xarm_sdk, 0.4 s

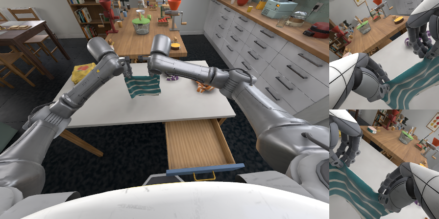R 704 22 1007, 0 9 -100, 98 17 2, 0, tips 18 47 131, 25 62 134, 6 64 135, -11 61 131. L 696 157 1008, 1 -9 -100, -100 7 -2, 0, tips 18 -48 131, 25 -64 135, 6 -63 135, -11 -60 131. Base. Camera 131 -6 1413, 60 -5 -80, -9 -100 0
right.set_servo_cartesian([703.7, 21.8, 1006.9, 179.0, -5.2, 100.0])
right.set_gripper_position(0)
right.move_thumb(18.2, 46.7, 131.2)
right.move_index(24.9, 62.2, 134.0)
right.move_middle(6.3, 63.8, 134.6)
right.move_ring(-10.9, 60.6, 131.4)
left.set_servo_cartesian([696.0, 157.5, 1008.3, -178.9, -5.0, -93.9])
left.set_gripper_position(0)
left.move_thumb(18.4, -48.3, 131.2)
left.move_index(25.0, -63.8, 134.7)
left.move_middle(6.1, -63.3, 134.7)
left.move_ring(-11.2, -59.5, 130.9)
base.move(0.0, 0.0, 0.0)

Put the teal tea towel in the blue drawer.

right.set_servo_cartesian([655.0, -7.3, 1008.5, 179.9, -5.0, 99.0])
right.move_thumb(18.2, 58.6, 126.2)
right.move_index(23.7, 54.7, 131.3)
right.move_middle(5.8, 59.8, 133.0)
right.move_ring(-11.0, 61.3, 131.3)
left.set_servo_cartesian([649.0, 129.3, 1008.6, -179.5, -5.0, -95.0])
left.move_thumb(18.4, -60.3, 126.2)
left.move_index(23.4, -53.2, 130.8)
left.move_middle(5.9, -59.0, 132.5)
left.move_ring(-11.3, -59.9, 130.9)
